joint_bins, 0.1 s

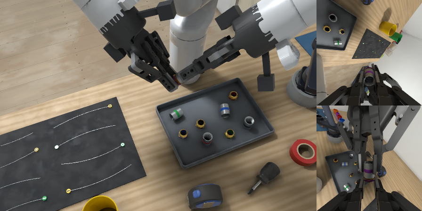R joints 67 -38 96 137 -9 55 140, 254 -305 222, 11 74 -66, 92 17 34, 21. L joints 106 26 35 111 -76 0 -74, 237 -260 245, 37 -65 -66, 81 -12 57, 22. Camera 568 -180 664, -48 -22 -85, -40 92 -2

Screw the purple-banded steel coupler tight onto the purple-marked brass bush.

128 128 128 128 128 128 128 1 124 127 121 129 147 124 148 0
